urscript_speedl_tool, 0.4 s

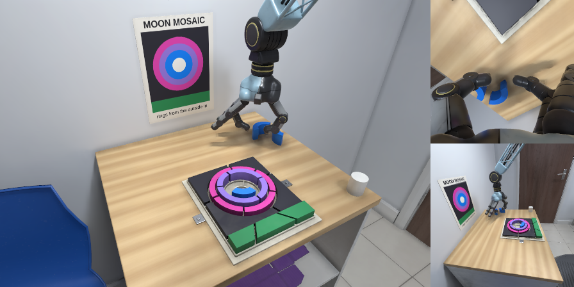R 123 406 693, -1 100 -3, -96 0 27, 41, tips 0 -33 158, 30 124 157, 0 31 160, -30 122 159. Base. Camera 470, 0 55 84, 100 1 0

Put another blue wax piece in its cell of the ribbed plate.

speedl(in_tool([-0.178, 0.019, -0.001, -0.02, -0.07, 1.29]), a=5)
rq_move(187)
set_thumb([0.000, 0.000, 0.000])
set_index([0.000, 0.000, 0.000])
set_middle([0.000, 0.000, 0.000])
set_ring([0.000, 0.000, 0.000])
set_base([0.000, 0.000, 0.000])
